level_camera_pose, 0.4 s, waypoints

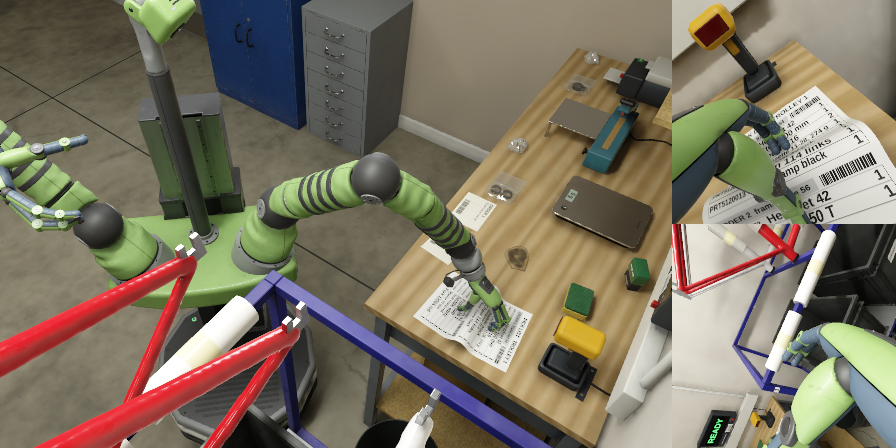R -419 587 622, 97 17 15, 8 36 -93, 118, tips 15 -28 141, 23 110 144, 6 110 144. L 400 1256 772, 0 100 0, -80 0 60, 81, tips 15 10 145, 23 -85 144, 6 -86 144. Camera 1270, 0 75 66, 100 -1 0
R395647406597517515508536407118t500500500i500500500m500500500 L600814443500600500420500560081t500500500i500500500m500500500

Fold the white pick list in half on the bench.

L600815443500600500420500560073t500496501i500504500m500504500
